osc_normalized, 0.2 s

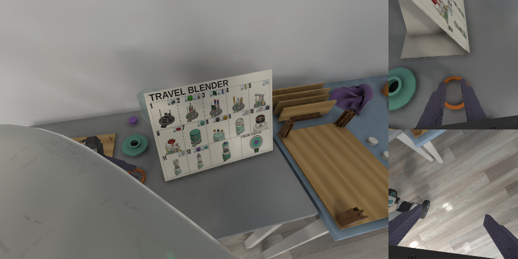R 329 -410 964, 0 0 -100, 18 -98 0, 128. L 252 384 799, 50 -30 -82, -52 -86 0, 30. Base. Head 36 49. Camera 133 46 1359, 53 39 -75, 59 -81 0

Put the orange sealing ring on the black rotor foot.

[0.000, 0.000, 0.000, 0.000, 0.000, 0.000, -1.00, 0.000, 0.001, -0.070, -0.004, 0.006, -0.007, 0.48, 0.000, 0.000, 0.000, 0.000, 0.000]
